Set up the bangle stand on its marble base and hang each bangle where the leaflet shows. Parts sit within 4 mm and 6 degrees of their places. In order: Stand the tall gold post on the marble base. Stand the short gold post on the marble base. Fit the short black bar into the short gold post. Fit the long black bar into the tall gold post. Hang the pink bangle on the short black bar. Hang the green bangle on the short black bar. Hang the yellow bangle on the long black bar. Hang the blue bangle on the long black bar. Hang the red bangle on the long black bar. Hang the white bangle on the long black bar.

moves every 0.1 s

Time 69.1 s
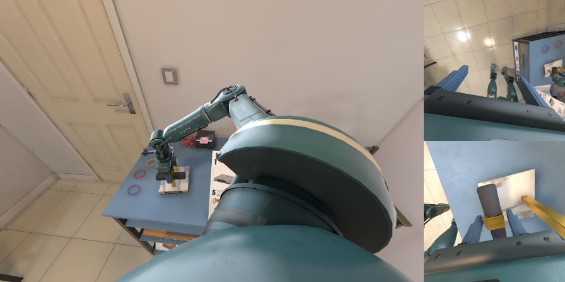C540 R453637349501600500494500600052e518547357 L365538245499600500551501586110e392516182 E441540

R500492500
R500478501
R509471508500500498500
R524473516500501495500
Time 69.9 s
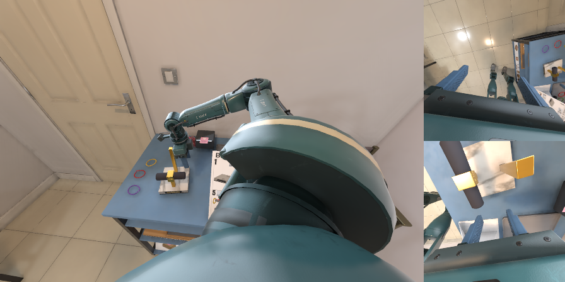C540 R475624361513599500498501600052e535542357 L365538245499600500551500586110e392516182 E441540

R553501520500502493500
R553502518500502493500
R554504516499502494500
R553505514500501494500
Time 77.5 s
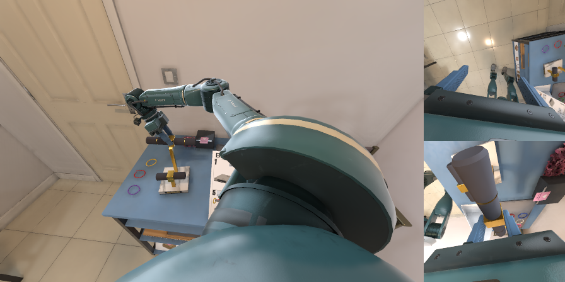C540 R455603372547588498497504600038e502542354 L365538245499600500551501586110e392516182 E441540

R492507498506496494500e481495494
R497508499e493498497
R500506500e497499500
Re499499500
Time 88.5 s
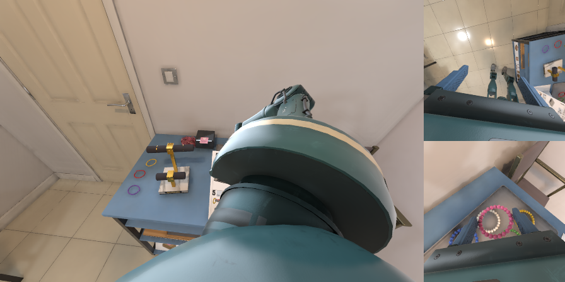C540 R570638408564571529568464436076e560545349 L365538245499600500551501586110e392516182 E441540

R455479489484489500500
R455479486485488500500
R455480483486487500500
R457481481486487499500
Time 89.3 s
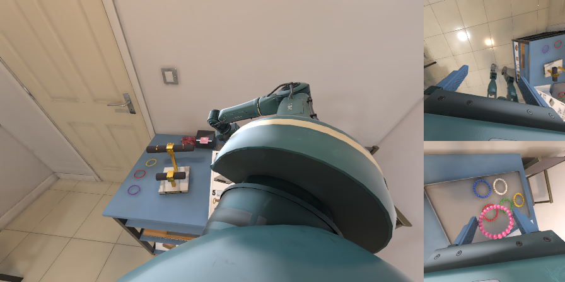C540 R535623394556580520583447481076e559543349 L365538245499600500551501586110e392516182 E441540

R465489472488485499500
R466490472488486499500
R467492472488486499500
R468495472488485499500
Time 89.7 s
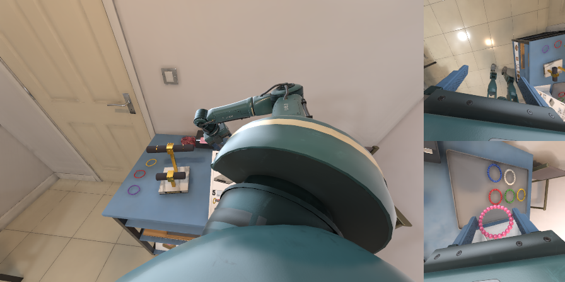C540 R518618381553583518582445513076e555544351 L365538245499600500551501586110e392516182 E441540

R469497473489484499500
R471499474490484498500e481501508
R472501474490484498500e478502507
R473502476490484498500e479505506
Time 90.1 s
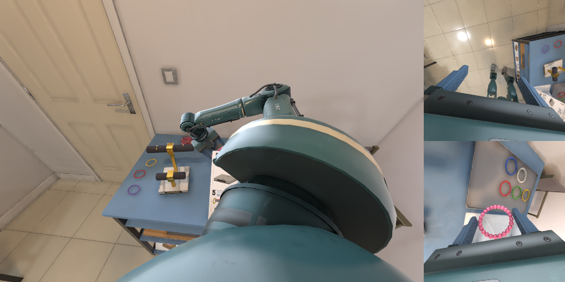C540 R505617370551584517575447540076e547545354 L365538245499600500551501586110e392516182 E441540

R474505476489484497500
R475506478490484497500
R476508480491484497500
R477509482491484497500
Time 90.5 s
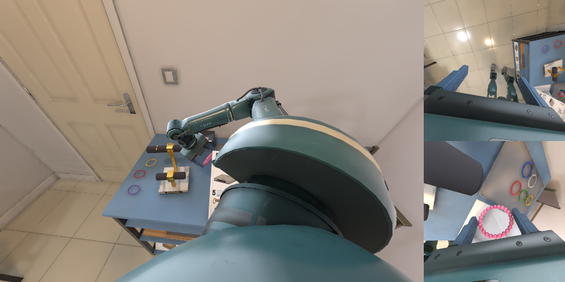C540 R495620360551584517560451563076e537549356 L365538245499600500551501586110e392516182 E441540

R478510484491484496500
R479511486491484496500
R480513488491484496500
R480513490492483496500
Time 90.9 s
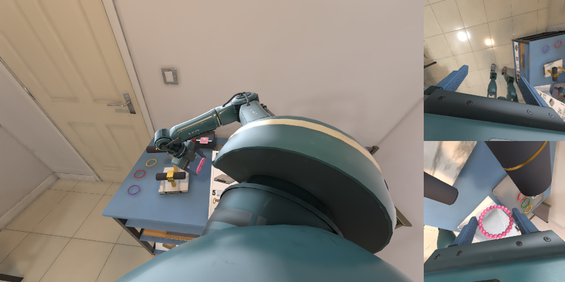C540 R486625354552584518540458582076e526553356 L365538245499600500551501586110e392516182 E441540

R482513492492483495500
R483513493492484495500
R485513495492484494500
R486513496493484494500
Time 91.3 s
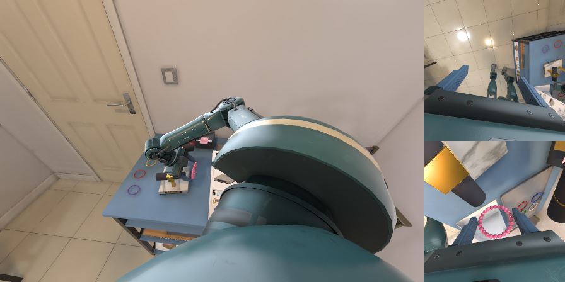C540 R479630351554582521515466593076e516557355 L365538245499600500551501586110e392516182 E441540

R487513498494485494500
R489514499494486495500
R492514501496491496500
R496513502498495498500
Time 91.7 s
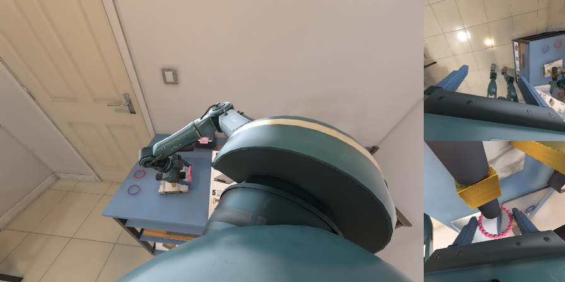C540 R474636351556579525495473596076e509560353 L365538245499600500551501586110e392516182 E441540

R498509502
R499504501
hold
hold
hold
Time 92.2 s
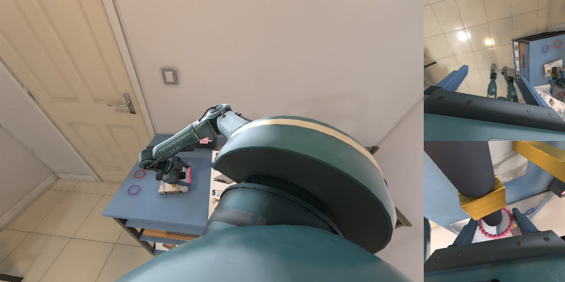C540 R474638352556579525493474596076e508561353 L365538245499600500551501586110e392516182 E441540

R489500499500501500500
R478501498500502499500
R473501497
R476502497
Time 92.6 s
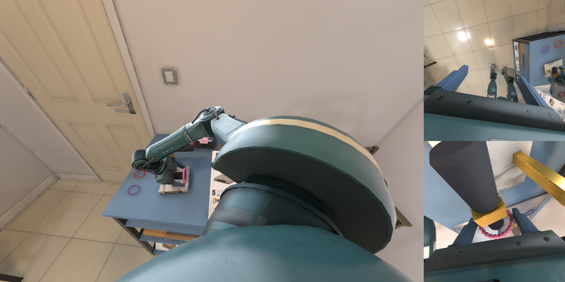C540 R467639351557578524494474596076e501563350 L365538245499600500551501586110e392516182 E441540

R484504498
R491506500
R496505500
hold
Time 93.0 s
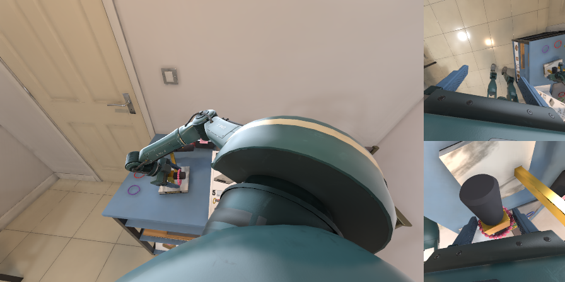C540 R462641351557578524494474596076e496564348 L365538245499600500551501586110e392516182 E441540

hold
R500500500500500500511
hold
hold
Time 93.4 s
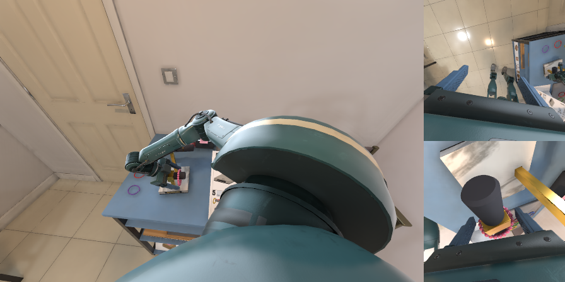C540 R461641351557578525494474596087e496564348 L365538245499600500551501586110e392516182 E441540

hold
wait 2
R499498500
R493490497
R487481494501502502500
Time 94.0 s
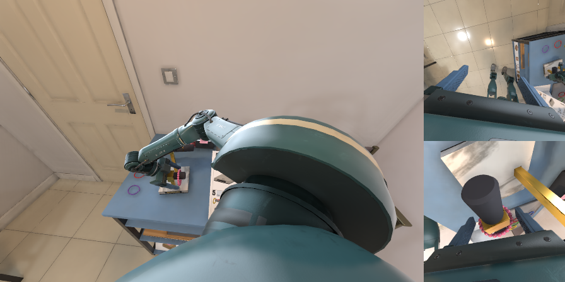C540 R460639350557578524494474596087e495564348 L365538245499600500551501586110e392516182 E441540

R488478494503507506500
R494480495504512509500
R503483497505515510500e517487510
R507483499505516510500
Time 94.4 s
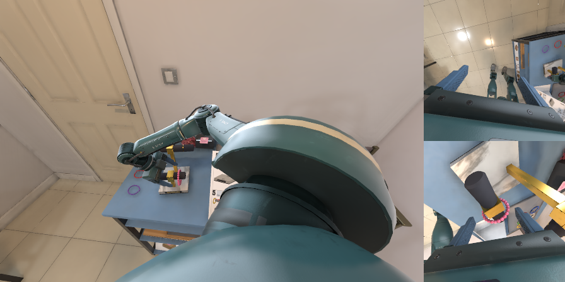C540 R457632348552583521509470595087e498559351 L365538245499600500551501586110e392516182 E441540

R512483501505517509500
R516483502505517507500
R520483504505517506500
R523484506505517505500
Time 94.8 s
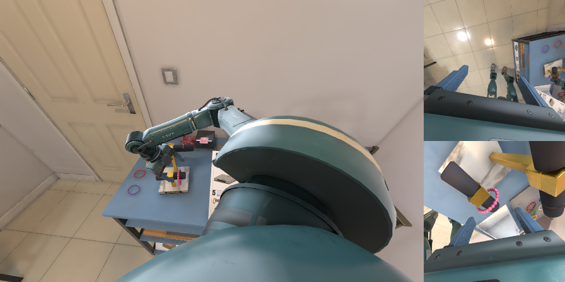C540 R464623349545588515538465586087e509555355 L365538245499600500551500586110e392516182 E441540

R526485508505518505500
R528486509505518504500
R529487511506518503500
R531489513506518501500
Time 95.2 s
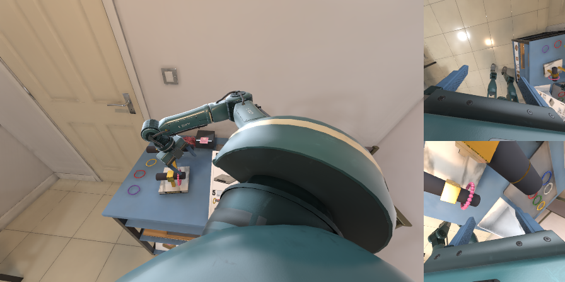C540 R474618352543590511559463572087e524551357 L365538245499600500551500586110e392516182 E441540

R532491514506519501500
R533493515506519500500
R534494516506518499500
R534496516506517499500
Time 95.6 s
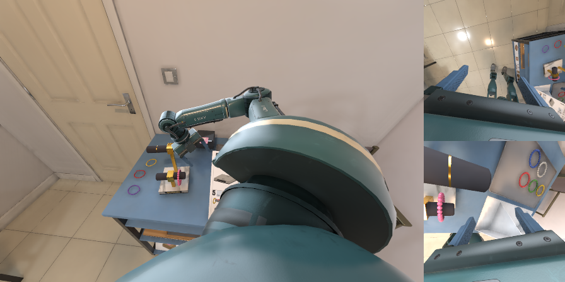C540 R489614359545589507577457547087e537548356 L365538245499600500551500586110e392516182 E441540

R534498517507518499500
R533499517508518498500
R533501517508517497500
R533502517508517497500
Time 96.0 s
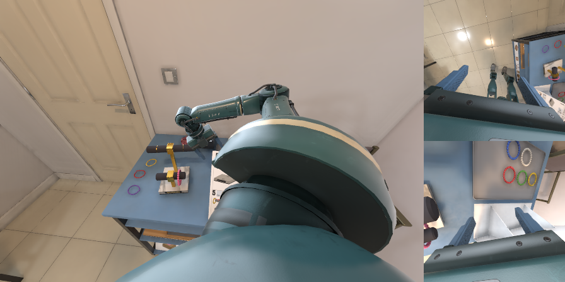C540 R502613365548588505585453523087e548545354 L365538245499600500551501586110e392516182 E441540

R532504517508517497500
R532506517509517496500
R531508516509516496500
R530508515509516496500
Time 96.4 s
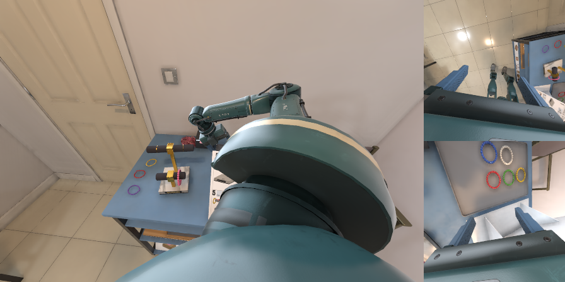C540 R517616373554584503584447492087e555544351 L365538245499600500551501586110e392516182 E441540

R529509514510516496500
R529511513510516496500
R528512512510516495500
R527512512511515495500
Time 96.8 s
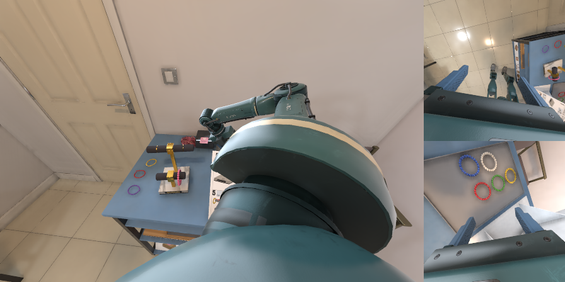C540 R530620378559580501576445465087e558543350 L365538245499600500551501586110e392516182 E441540

R526513511512515495500
R526514510511515495500
R525515508511514495500
R523515508512514495500
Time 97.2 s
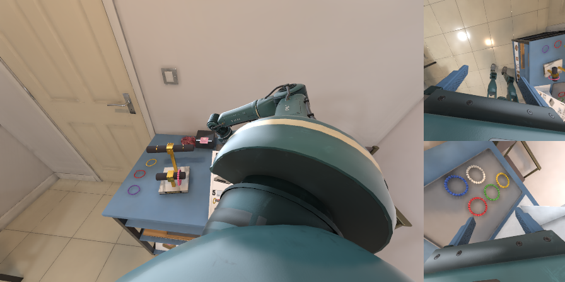C540 R541626383565576500561447441087e558544350 L365538245499600500551501586110e392516182 E441540

R522515507513514495500
R521516506513513495500
R521516504513513495500
R520516504513513496500
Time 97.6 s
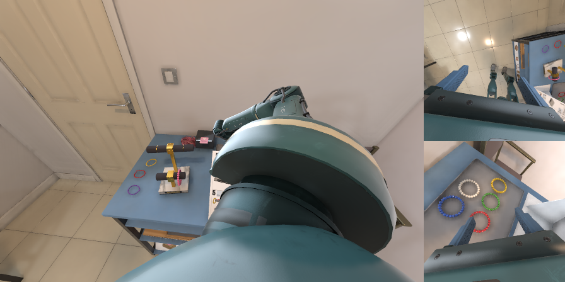C540 R550632385571570501544457421087e557546350 L365538245499600500551501586110e392516182 E441540

R519517504513513496500
R518517503514512495500
R517517502514512495500
R516517501514512495500
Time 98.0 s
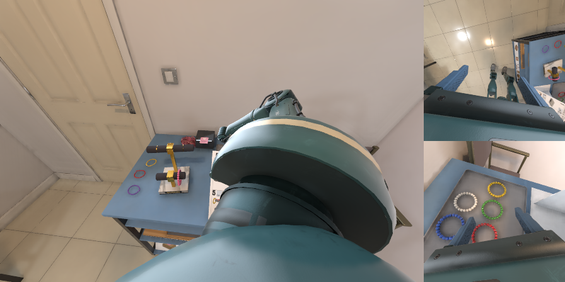C540 R558639387576565501526472408087e554549351 L365538245499600500551501586110e392516182 E441540

R516517501515512495500
R515516501515511495500e488508503
R514516500514510496500e488509503
R513516501513508497500e490512502
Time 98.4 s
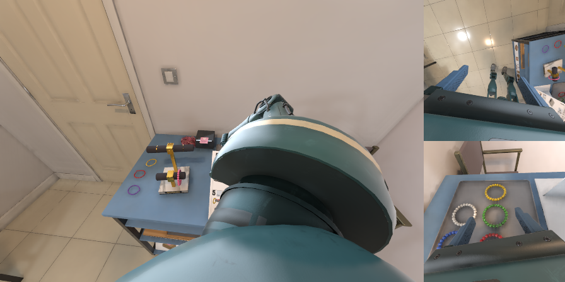C540 R564646387580560501510489401087e549554352 L365538245499600500551501586110e392516182 E441540

R512516500509506497500
R509513500505503499500
R505508500
R502503500500500500500
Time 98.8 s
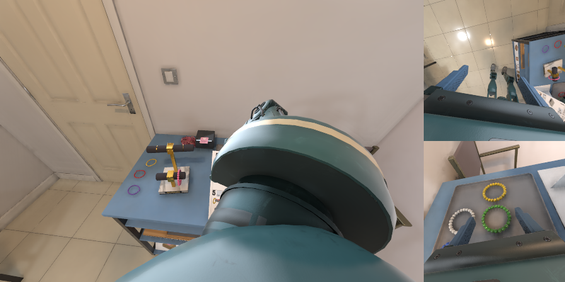C540 R568652387582558502502500400087e547558352 L365538245499600500551501586110e392516182 E441540

hold
R500500500
hold
hold
R504505500500500500496
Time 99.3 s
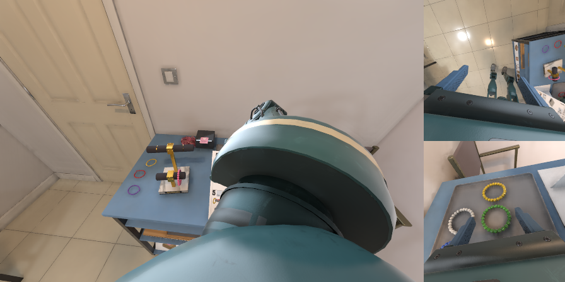C540 R569652387582558502502500400087e546558352 L365538245499600500551501586110e392516182 E441540

R508509500
R509510500500499500500
R507509500
R504508500
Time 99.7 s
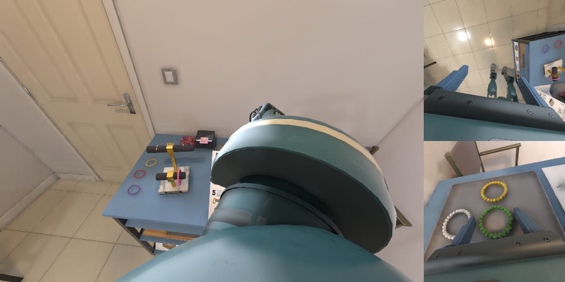C540 R572656387582557503503500400083e546560352 L365538245499600500551501586110e392516182 E441540

R502506500
hold
R500501500
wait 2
R500501500500500500484
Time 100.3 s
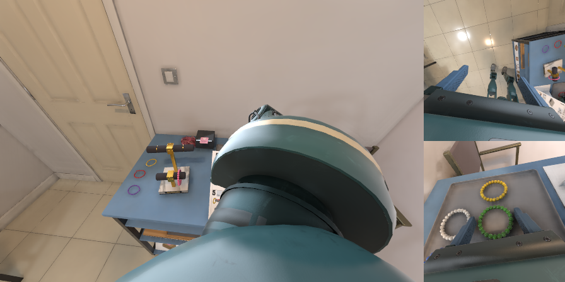C540 R572657387582557503503500400083e545562352 L365538245499600500551501586110e392516182 E441540

hold
hold
hold
R500500500
hold
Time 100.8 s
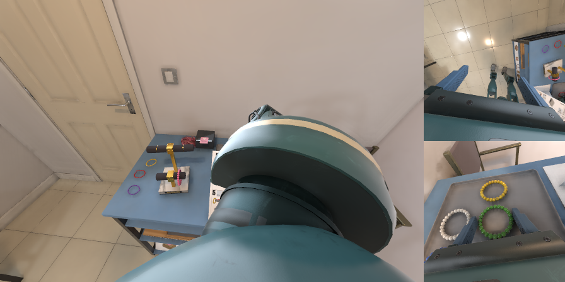C540 R572657387582557503503500400076e545562352 L365538245499600500551501586110e392516182 E441540

R500492500
R499478500499499501500
R497470500495496503500
R492470498490492505500
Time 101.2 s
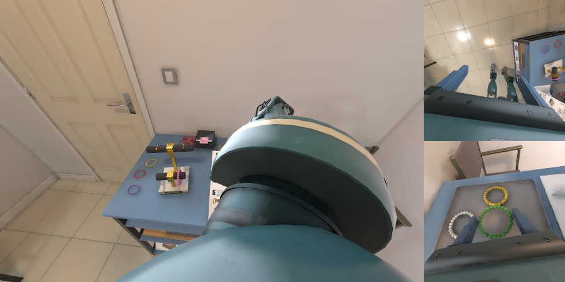C540 R571648387580560503508495400076e550555352 L365538245499600500551501586110e392516182 E441540

R489475497487489506500
R487479496487488507500
R485482495487487507500
R483482495487487507500
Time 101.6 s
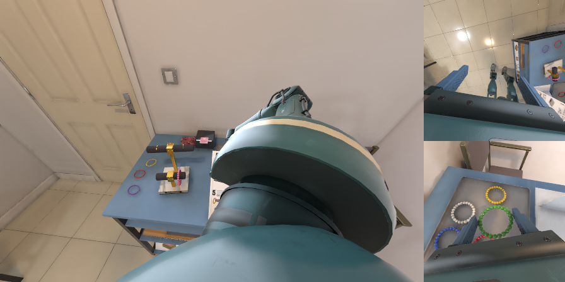C540 R565639385573569505527478406076e559546349 L365538245499600500551501586110e392516182 E441540

R481482495488487507500
R480482494488486507500
R477481493488485507500
R475481491488485506500
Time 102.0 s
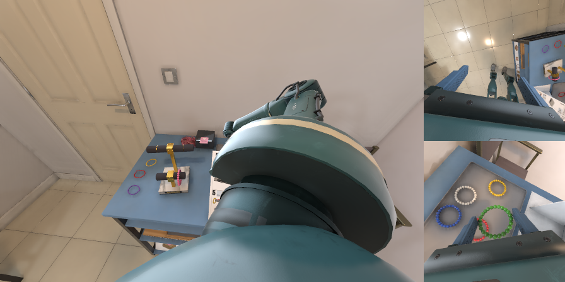C540 R557633383565576506546467417076e565540346 L365538245499600500551501586110e392516182 E441540

R473481491489485506500
R471481491490485506500
R469481490490485506500
R467481489490484506500
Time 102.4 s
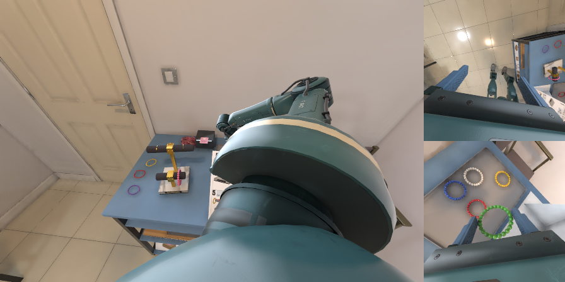C540 R543624378555583508568460438076e568538344 L365538245499600500551501586110e392516182 E441540

R465482489491484506500
R464482489491484506500
R462483487491483505500
R459483487492482505500
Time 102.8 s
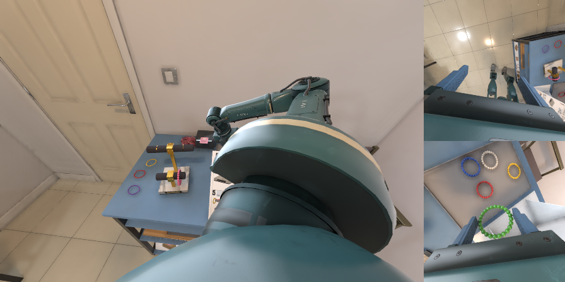C540 R527616373546588509584460462076e567538345 L365538245499600500551501586110e392516182 E441540

R458485487492482504500
R457485486493482504500
R455487485493482504500
R454488486494482504500
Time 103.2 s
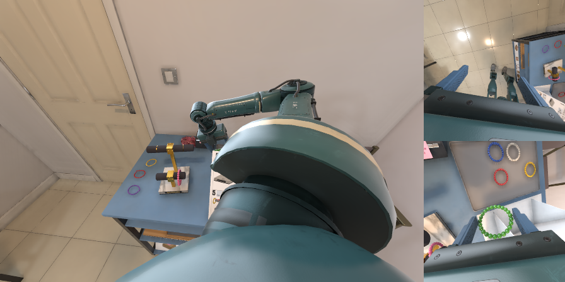C540 R508610367538592511592463490076e560541349 L365538245499600500551501586110e392516182 E441540

R453489486494482503500
R452491485494482502500
R451493485494481502500e463507513
R451495486495481502500
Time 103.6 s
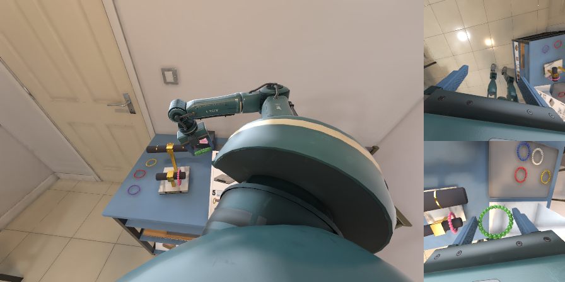C540 R488606361532594513592466519076e547545354 L365538245499600500551501586110e392516182 E441540

R450497486496481501500
R451500485496481500500
R451502486496481499500
R452504487496481499500
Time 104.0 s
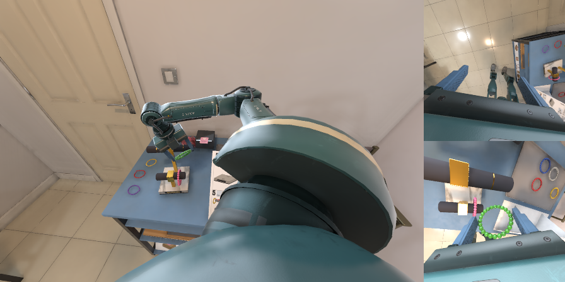C540 R470606356529595515584467542076e527549357 L365538245499600500551501586110e392516182 E441540

R453506487496481498500
R454509488496480497500
R456511489496481496500
R459514490496481495500
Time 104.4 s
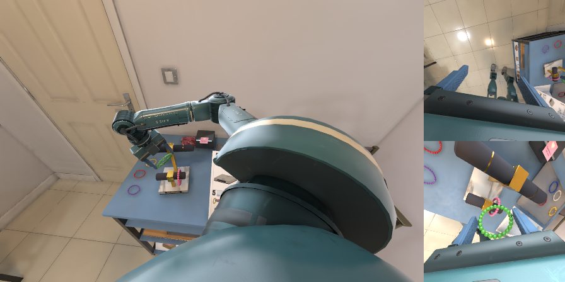C540 R448611350529594518565467569076e507552355 L365538245499600500551501586110e392516182 E441540

R462516491496481494500
R466517492496482494500
R470518493496483493500
R473520494496483492500
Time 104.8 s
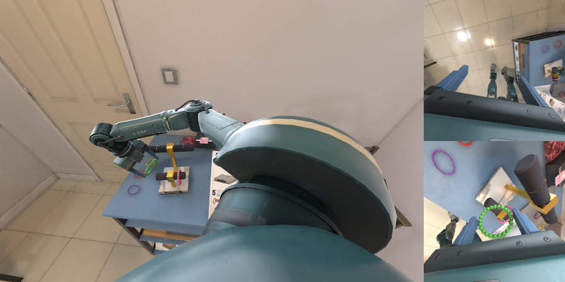C540 R436617347534592520544466583076e490555348 L365538245499600500551501586110e392516182 E441540

R478522496496484490500
R482522498496484489500
R488522499495485489500
R493522500495486488500
